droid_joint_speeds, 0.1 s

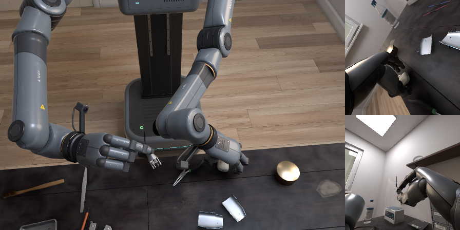R joints 91 41 -115 35 -114 -64 -87, 762 -71 271, 19 94 -27, 52 14 84, 1, tips 16 34 123, 24 58 125, 6 45 63, -14 43 56. L joints 60 -2 -22 41 -11 -110 92, 671 137 25, -19 6 -98, -31 -95 0, 58, tips 17 -10 124, 27 -84 125, 6 -84 125, -13 -40 67. Torso joints 517. Camera 1082 -44 806, -61 6 -79, 9 100 0

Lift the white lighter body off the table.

[0.00, 0.00, 0.00, 0.00, 0.00, 0.00, 0.00, 1.00, 0.000, 0.000, 0.000, 0.000, 0.000, 0.000, 0.000, 0.000, 0.000, 0.000, 0.000, 0.000, -0.01, -0.01, -0.01, -0.05, 0.00, 0.05, 0.03, 0.39, 0.000, 0.000, 0.000, 0.000, 0.000, 0.000, 0.000, 0.000, 0.000, 0.000, 0.000, 0.000, 0.000]
